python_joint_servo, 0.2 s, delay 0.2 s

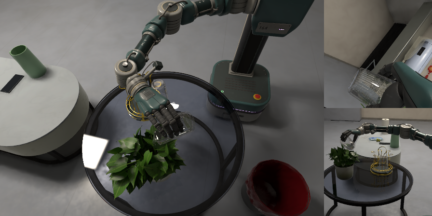R joints 98 50 -103 43 -2 60 94, 724 -305 315, 42 55 -72, 44 57 69, 66, tips 16 4 124, 21 85 125, 4 86 125, -12 86 122, -27 89 108. Torso joints 312. Camera 971 -235 808, -51 -20 -83, -26 96 -7
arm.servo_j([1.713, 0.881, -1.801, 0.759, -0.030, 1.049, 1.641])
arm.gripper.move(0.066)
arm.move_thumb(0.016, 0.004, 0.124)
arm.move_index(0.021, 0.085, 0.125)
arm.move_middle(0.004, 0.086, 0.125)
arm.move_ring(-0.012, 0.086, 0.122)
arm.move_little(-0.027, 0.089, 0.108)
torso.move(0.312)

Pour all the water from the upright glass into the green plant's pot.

arm.servo_j([1.714, 0.906, -1.800, 0.821, -0.008, 1.006, 1.704])
arm.gripper.move(0.052)
arm.move_thumb(0.017, 0.049, 0.115)
arm.move_index(0.021, 0.063, 0.122)
arm.move_middle(0.005, 0.073, 0.123)
arm.move_ring(-0.012, 0.079, 0.121)
arm.move_little(-0.027, 0.088, 0.108)
